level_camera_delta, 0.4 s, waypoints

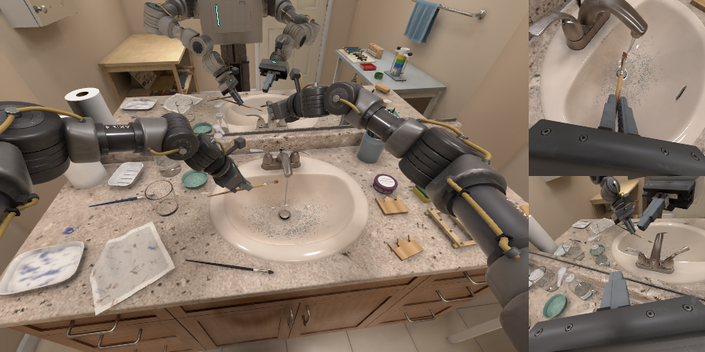R 24 376 703, -53 47 71, 80 0 60, 0. L -54 525 492, 49 84 25, 45 0 -89, 6. Base. Head -5 44. Camera 1462, 0 70 71, 100 0 0

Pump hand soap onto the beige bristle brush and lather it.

R411502490500500500501 L414467535500500500494 B500500500
